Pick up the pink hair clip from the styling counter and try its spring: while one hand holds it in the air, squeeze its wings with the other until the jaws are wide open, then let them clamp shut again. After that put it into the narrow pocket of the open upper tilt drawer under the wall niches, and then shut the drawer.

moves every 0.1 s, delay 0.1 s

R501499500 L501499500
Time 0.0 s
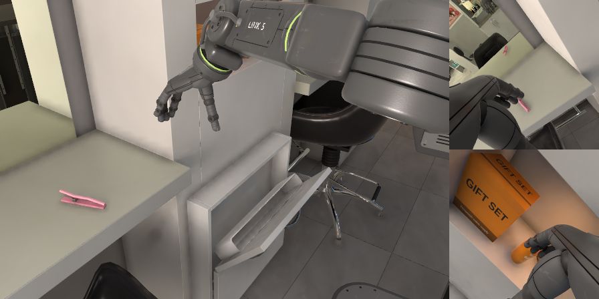C531 R516567507500600500413500550081t513490603i518589604m503590605r489590602l476588586e605519529 L482578404500600500587500451081t513510603i518411604m503410605r489410602l476412586e537526324

Lm500501500
Li498500500m500516499r500509501l500502501
R502500500 Li496500500m500537488r500536496l502520506
L502499500i496500500m501547468r502553473l505545497
Li497500500m502535463r502543457l506551473
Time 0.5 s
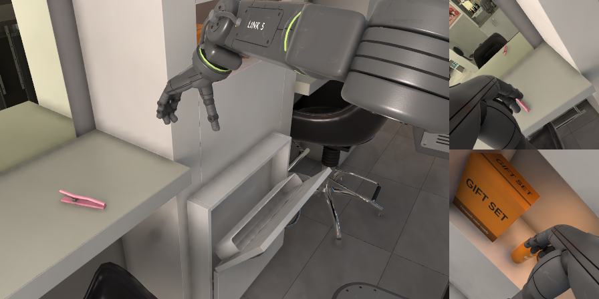C531 R516567507500600500413500550081t513490603i518589604m503590605r489590602l476588586e605519529 L482578404500600500587500451073t513510603i515411604m503439599r489435601l478425591e536526325

Lm501515474r502519463l503531461
Ll502510471
Lm500501495l500500487
Lm500500496r500500496l501500495
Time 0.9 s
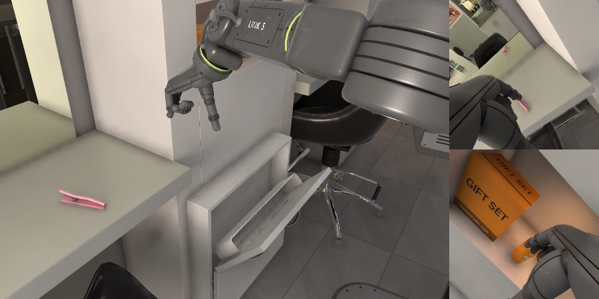C531 R516567507500600500413500550081t513490603i518589604m503590605r489590602l476588586e605519529 L482578404500600500587500451061t513511603i513411604m505463566r491467559l482468554e536526325

R504499498t500506501i500494501m500494500r500494500l500496502 L501501498500499500500t500494501i500505501r500500496
R509499495t500511501i500489501m500488500r500488500l500491504 L502502494501496501500t500489501i500511501
R517500489500499503500t500511501i500487501m500488500r500488500 L502506486502492501500t500488501i500513501
R525501482499497507500t500512500i500489500m500488500r500489500l500495503 L502509478504487502500t500488500i500513500
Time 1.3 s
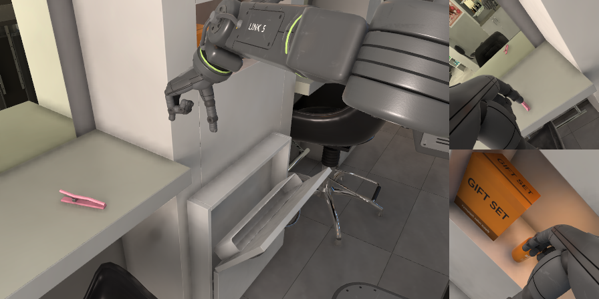C531 R517567506500600500413500550070t513498605i518580606m503581605r489581602l476581589e606519530 L482579403500600501588500453048t513502604i513420605m505463563r491467556l482467550e537527324

R528503479498494511500t500511500i500489500m500488500r500488500l501493502 L501513472505482503500t500488500i500513500
R527505478497492513500t500512500i500490500m500488500r500488500l501489502 L501516468506479503500t500488500i500512500e509551477
R523508479497491515500t500505500i500499500m500499500r500494500 L499518469506478503500t500495500i500504500e511547479
R520510479497491516500t501516498i500493499m500497499r500496500l500493500 L496520471506478503500t501485498i501513498m500500498r500499498l500499498e513522486
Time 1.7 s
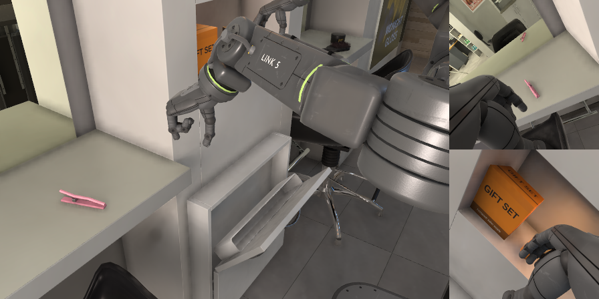C531 R525568499488599498411490544043t513511605i518567606m503567605r490567602l477571592e613520533 L482583393496600507596505472026t513488605i513435605m505463563r491467556l482467550e540539317

R516513479497491516500t500502500i500497500m500497500 L492521473506479503500t500498500i500503500m501500500r500499500l500499500e513498493
R512516479497491516500t500507499i500494499m500495499 L489522474506478503500t500498500
R508518480497491516500t500496500i500501500m500498500 L484522478506478503500t500493499i500507499m501500500r500501500l500501500
R503520481496491516500t500497500i500501500 L479522484506478503500t499500500i499499500m499500500r500501500l500501500
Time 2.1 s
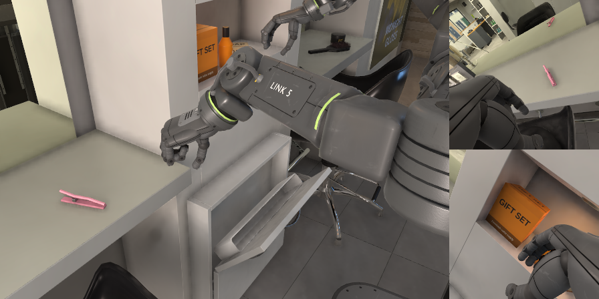C531 R529572492470595493410474535032t513518604i518562605m503564605r490564602l477566591e619526538 L479590385491599513599509496019t513483604i513439605m506464562r492466555l482467550e544543313

R499522482496491516500 L474521491506478503500m499500500
R495523483497491516500 L471519498506478503500t500504501
R495521485497491516500 L472516503506479503500e477569515
R496518485497492514500 L476513506505481502500e477555520
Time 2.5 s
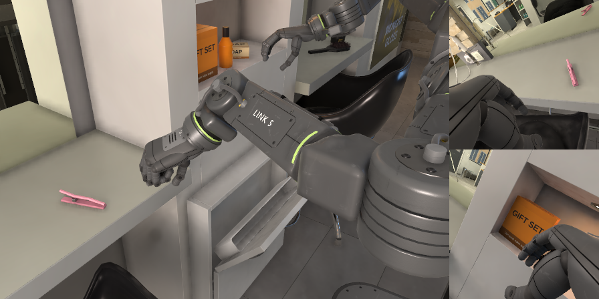C531 R528579486454588486413459527036t513515604i518564605m503564605r490564602l477566591e619536541 L470597382485597517597512522019t512483604i512439605m505464562r492467555l482468550e540553314

R497515485497492513500e498559509 L479510509504484502500e478533521
R497513484498492511500e500588506 L483507511504487502500e479512520
R497511486498493509500e504612498 L485506511503489502500e481499516
R498510495499496508500e511619485 L487504509503490502500e484491514
